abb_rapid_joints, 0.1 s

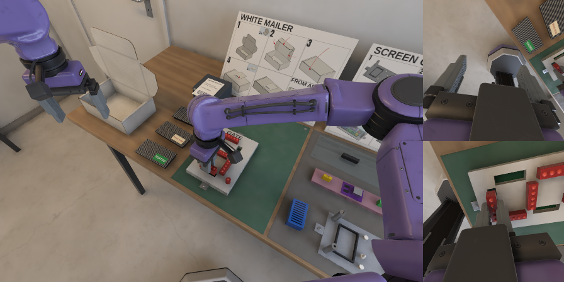R joints 104 26 72 106 -54 -91 53, 441 -39 875, 0 0 -100, 77 -64 0, 15. L joints 154 29 25 94 -11 -89 51, 515 254 1049, 0 0 -100, 0 -100 0, 94. Torso joints 686. Base. Camera 125 -9 1395, 61 -8 -79, -12 -99 0
T_ROB_R: MoveAbsJ [104.2,26.3,72.5,105.9,-53.7,-90.6,52.8], vmax, fine, tool0;
T_ROB_R: g_MoveTo 15.0;
T_ROB_L: MoveAbsJ [153.7,29.1,25.5,93.8,-11.1,-89.0,51.2], vmax, fine, tool0;
T_ROB_L: g_MoveTo 94.0;
Set_torso [686.3];
Set_base [0.0,0.0,0.0];

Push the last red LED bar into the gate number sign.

T_ROB_R: MoveAbsJ [103.6,26.1,72.5,105.8,-54.4,-90.5,52.8], vmax, fine, tool0;
T_ROB_R: g_MoveTo 0.0;
T_ROB_L: MoveAbsJ [153.8,29.2,25.5,93.8,-11.1,-89.0,51.2], vmax, fine, tool0;
Set_base [0.3,0.0,0.0];
